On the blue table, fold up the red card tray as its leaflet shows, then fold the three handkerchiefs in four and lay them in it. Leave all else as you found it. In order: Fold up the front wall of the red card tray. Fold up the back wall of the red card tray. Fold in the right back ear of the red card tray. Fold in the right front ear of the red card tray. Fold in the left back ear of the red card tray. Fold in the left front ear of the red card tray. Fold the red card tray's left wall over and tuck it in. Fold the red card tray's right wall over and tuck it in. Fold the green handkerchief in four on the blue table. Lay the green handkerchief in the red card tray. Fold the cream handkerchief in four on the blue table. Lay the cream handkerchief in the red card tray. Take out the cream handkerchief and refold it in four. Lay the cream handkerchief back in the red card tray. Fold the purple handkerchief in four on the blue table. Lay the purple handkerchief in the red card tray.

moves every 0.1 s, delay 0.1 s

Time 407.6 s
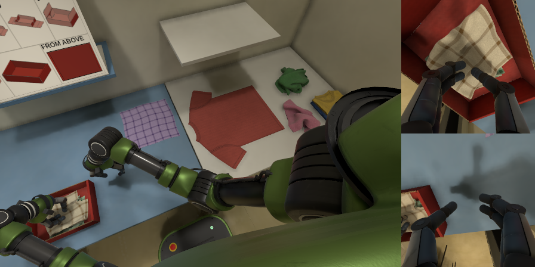C560 R412684313500600500595500532040t500471645i512528646m488528646e506645285 L365699277500600500530500595010t500514645i512487647m488487646e438655226

L503497501499504500500t500508500i500491500m500491500
L505496502498507499500t500517500i500483500m500483500
L506496504497510499500t500516500i500483500m500483500
L507498505497511499500t500511500
L508499505497512500500
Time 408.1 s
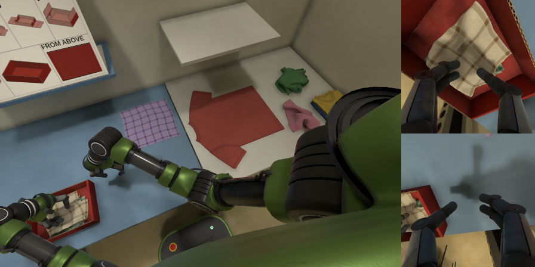C560 R412684313500600500595500532040t500471645i512528646m488528646e506645285 L366698278501600498537502593036t500527646i512474647m488474646e437654226

L508499505496512500500
L508499505496512499500
L508499505496512499500
L508500506497512499500
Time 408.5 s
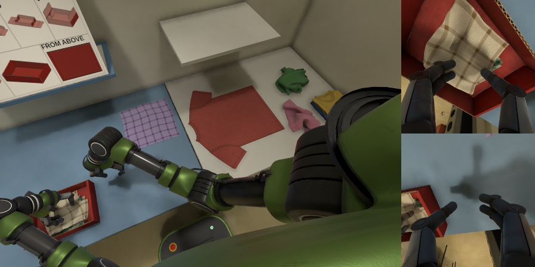C560 R412684313500600500595500532040t500471645i512528646m488528646e506645285 L369698280501600493551506586046t500532646i512469647m488469646e434654228

L508500505497512499500
L508500505497512499500
L508501504497512499500
L508503504497511500500
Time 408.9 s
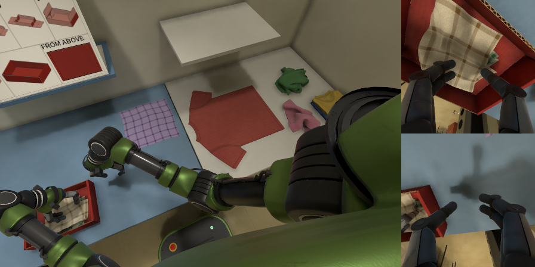C560 R412684313500600500595500532040t500471645i512528646m488528646e506645285 L371698282500599489563508577046t500532646i512469647m488469646e433654230

L507504503499509500500
L505504502500507500500
L503504501500505500500
hold
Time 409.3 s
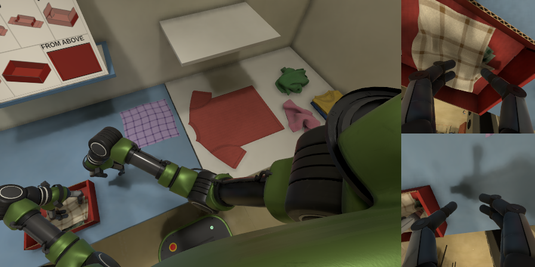C560 R412684313500600500595500532040t500471645i512528646m488528646e506644285 L373700283499599487571509569046t500532646i512469647m488469646e433654231

hold
hold
hold
L502501499500501500500
L502504499
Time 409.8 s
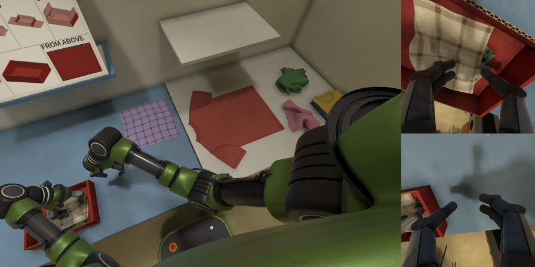C560 R412684313500600500595500532040t500471645i512528646m488528646e506645285 L373701283499599487573510568046t500532646i512469647m488469646e433654231

L502506499500502500500
L502507499
L502507499500502500500
L503508499
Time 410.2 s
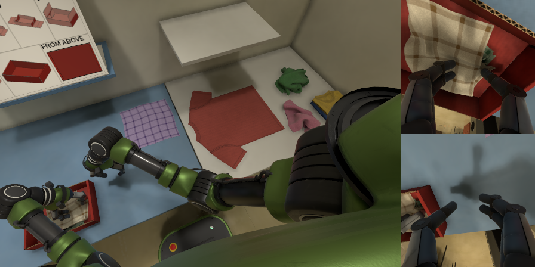C560 R412684313500600500595500532040t500471645i512528646m488528646e506645285 L374703283499599487574510567046t500532646i512469647m488469646e433654231

L502507499500502500500
hold
L501504499
L501502499t500502501
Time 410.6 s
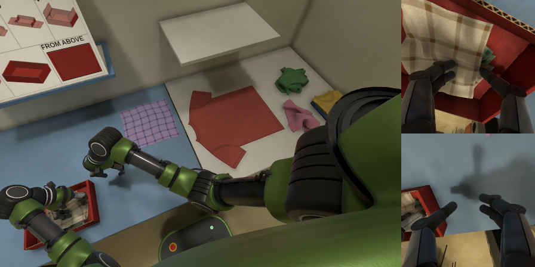C560 R411684313500600500595500532040t500471645i512528646m488528646e506644285 L373704283499599488575509565045t500531645i512469647m488469646e432654231

hold
L501501499t500503501
hold
hold
L502501499t500503501
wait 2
Lt500503501
